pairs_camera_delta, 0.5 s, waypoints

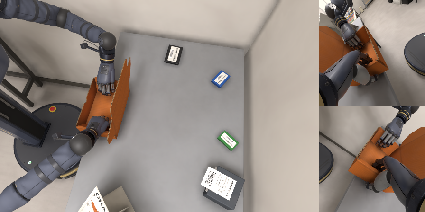R -263 107 951, -2 38 92, 17 -91 38, 40, tips 15 19 124, 21 75 125, 4 74 125, -13 75 122, -28 77 109. L -251 -89 1026, -3 46 89, 15 -87 46, 33, tips 16 -24 124, 21 -71 125, 4 -73 125, -13 -76 121, -27 -70 109. Base. Camera 1732, 2 -41 -91

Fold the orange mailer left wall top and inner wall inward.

R: position x=+1 y=+0 z=+1 grip=-15 thumb thumb_x=+1 thumb_y=+5 thumb_z=+0 index index_x=+0 index_y=-1 index_z=+1 middle middle_x=+0 middle_y=-1 middle_z=+1 little little_x=+0 little_y=+0 little_z=+0 | L: position x=+1 y=+0 z=+1 grip=-21 thumb thumb_x=+0 thumb_y=-11 thumb_z=-2 index index_x=+0 index_y=+9 index_z=-1 middle middle_x=+0 middle_y=+6 middle_z=-1 ring ring_x=+0 ring_y=+1 ring_z=+0 little little_x=+0 little_y=+4 little_z=+0 | base forward=+0 left=+0 turn_left=+0.0
